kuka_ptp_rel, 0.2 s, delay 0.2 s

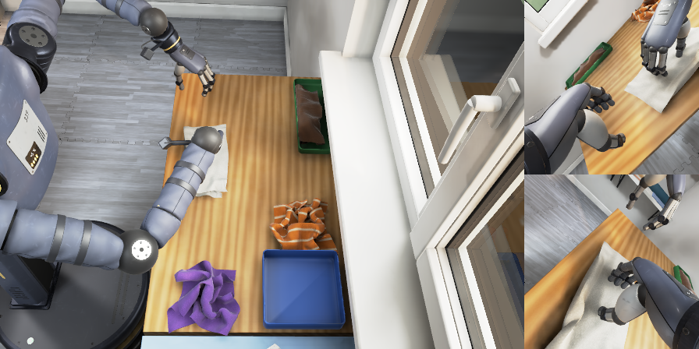R joints 61 1 -72 76 75 -64 -29, 469 177 776, 0 2 -100, -7 100 2, 51, tips 15 14 124, 21 79 126, 4 79 126, -13 80 122, -28 82 110. L joints 58 96 -70 126 74 -43 23, 427 370 852, 0 -3 -100, -97 25 -1, 56, tips 15 -12 124, 21 -82 125, 4 -82 125, -13 -83 122, -27 -85 109. Torso joints 590. Base. Camera 577 -668 1846, 4 59 -80, 100 0 5

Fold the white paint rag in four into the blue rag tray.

R: PTP_REL {A1 -0.07, A2 -0.01, A3 -0.07, A4 0.14, A5 -0.12, A6 0.05, A7 0.16}
R: GRIP(36.4)
R: SET_thumb({thumb_x -0.1, thumb_y 1.7, thumb_z 0.0})
R: SET_index({index_x 0.0, index_y -5.4, index_z 0.0})
R: SET_middle({middle_x 0.0, middle_y -4.7, middle_z 0.0})
R: SET_ring({ring_x 0.0, ring_y -5.5, ring_z 0.0})
R: SET_little({little_x -0.3, little_y -1.7, little_z 0.0})
L: GRIP(56.0)
